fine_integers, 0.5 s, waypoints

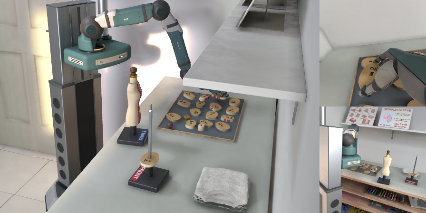R 502 509 47, -2 73 -68, 100 3 0, 60, tips 15 -4 125, 15 98 125, 6 44 69. Base. Camera 1542 -1178 861, -60 68 -42, 74 67 3
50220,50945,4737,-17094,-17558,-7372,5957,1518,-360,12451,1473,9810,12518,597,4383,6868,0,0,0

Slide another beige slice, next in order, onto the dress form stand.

52071,45888,10737,-17111,-17558,-7386,4507,1510,104,12523,1477,9354,12608,595,4383,6920,-3,0,-5
